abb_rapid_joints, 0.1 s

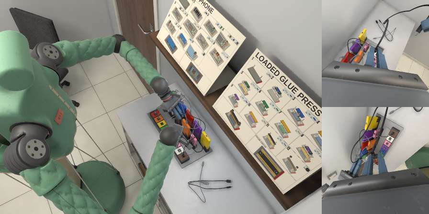R joints 40 36 -41 122 58 -89 89, 693 -81 377, 28 42 -86, -40 -77 -50, 15. L joints 45 44 -58 122 48 -62 22, 715 60 334, 47 -50 -73, -72 -69 2, 8. Torso joints 915. Base. Camera 578 -699 1625, 2 54 -84, 100 -9 -3
T_ROB_R: MoveAbsJ [39.5,36.1,-41.1,122.5,57.7,-88.8,88.7], vmax, fine, tool0;
T_ROB_R: g_MoveTo 14.8;
T_ROB_L: MoveAbsJ [45.5,44.2,-58.4,122.1,47.6,-62.1,22.0], vmax, fine, tool0;
T_ROB_L: g_MoveTo 8.4;
Set_torso [915.4];
Set_base [0.0,0.0,0.0];

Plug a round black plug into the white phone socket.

T_ROB_R: MoveAbsJ [38.7,36.3,-49.3,123.0,45.0,-85.6,79.8], vmax, fine, tool0;
T_ROB_R: g_MoveTo 0.0;
T_ROB_L: MoveAbsJ [43.1,50.7,-55.6,125.2,45.4,-61.7,27.8], vmax, fine, tool0;
T_ROB_L: g_MoveTo 1.2;
Set_torso [916.7];
